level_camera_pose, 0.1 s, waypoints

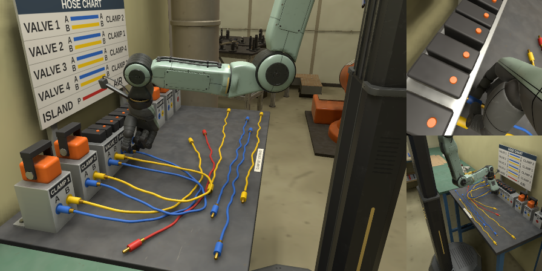R -218 418 851, -30 89 -35, 27 43 86, 0, tips 21 45 128, 24 71 130, 8 53 76, -14 52 67. Base. Camera 462, 0 39 92, 100 0 0
R446604463470589465527543586000t500500500i500500500m500500500r500500500 B500500500

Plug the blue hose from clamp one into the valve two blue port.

R442604464469589465538545581000t505521488i505478486r500499501
